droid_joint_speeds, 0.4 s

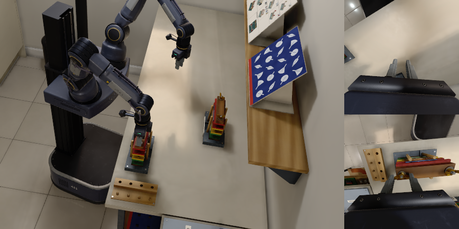R joints 17 23 6 100 -27 56 -11, 447 -328 203, 0 0 -100, -26 97 0, 41. L joints 6 21 16 105 -29 62 10, 430 202 242, 0 0 -100, 26 96 0, 24. Torso joints 569. Base. Camera 822 -1353 1535, -16 67 -72, 92 36 13

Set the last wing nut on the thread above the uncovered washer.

[-0.14, 0.00, -0.17, 0.00, 0.08, -0.02, 0.81, 0.73, 0.00, 0.00, 0.00, 0.00, 0.00, 0.00, 0.00, 0.79, 0.000, 0.000, 0.000, 0.000]
